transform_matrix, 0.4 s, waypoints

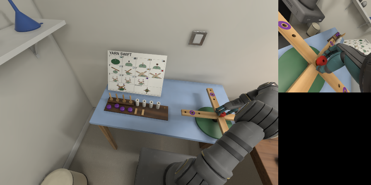R 413 -247 115, 0 0 -100, -14 99 0, 33, tips 13 16 105, 18 62 105, 4 62 105. Base. Camera 16 171 682, 64 11 -76, 17 -99 0
matrix: -0.990 -0.139 0.002 0.413 -0.139 0.990 0.002 -0.247 -0.002 0.002 -1.000 0.115; gripper: 0.033; thumb: 0.013 0.016 0.105; index: 0.018 0.062 0.105; middle: 0.004 0.062 0.105
base: 0.000 0.000 0.000

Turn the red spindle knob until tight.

matrix: -0.990 -0.138 0.002 0.413 -0.138 0.990 0.002 -0.247 -0.002 0.002 -1.000 0.115; gripper: 0.013; thumb: 0.014 0.038 0.099; index: 0.017 0.046 0.102; middle: 0.003 0.053 0.103
